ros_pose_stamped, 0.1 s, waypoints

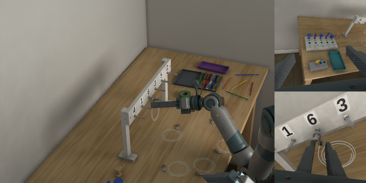R 355 -774 980, 83 -51 -22, -54 -63 -56, 24. L 475 25 1236, 39 -73 -57, -70 -63 33, 128. Camera 812 815 2155, -19 -81 -55, -96 26 -5
right_pose: {position: {x: 0.3546, y: -0.7743, z: 0.9797}, orientation: {x: -0.652, y: 0.428, z: -0.625, w: 0.018}}
right_gripper: {position: 0.0242}
left_pose: {position: {x: 0.4747, y: 0.0251, z: 1.2359}, orientation: {x: 0.836, y: -0.292, z: 0.341, w: 0.316}}
left_gripper: {position: 0.1280}

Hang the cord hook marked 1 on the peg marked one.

right_pose: {position: {x: 0.3548, y: -0.7745, z: 0.9794}, orientation: {x: -0.648, y: 0.432, z: -0.627, w: 0.021}}
right_gripper: {position: 0.0002}
left_pose: {position: {x: 0.4749, y: 0.0250, z: 1.2357}, orientation: {x: 0.835, y: -0.292, z: 0.342, w: 0.316}}
